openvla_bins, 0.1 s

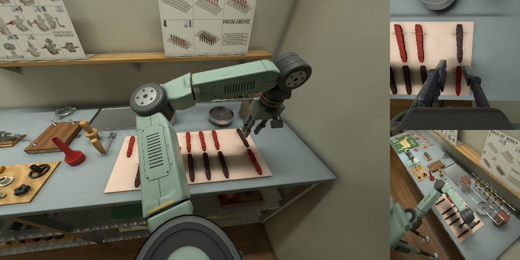R 226 2 521, -4 60 80, 99 -6 9, 38. Base. Head -6 43. Camera 476, 0 -73 -68

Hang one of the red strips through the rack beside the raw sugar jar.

131 140 136 120 129 127 80 128 128 128 128 128
